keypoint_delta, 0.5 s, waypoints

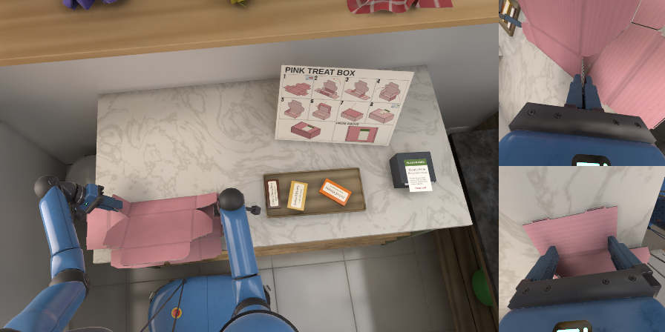R -88 1276 236, -14 99 -2, 11 0 -99, 93. L -452 1236 263, 68 72 -10, -69 59 -42, 8. Base. Camera 1292, 0 95 31, 100 0 0

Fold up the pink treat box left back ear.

R501511500502501505498500496 L552487467429539547427557530
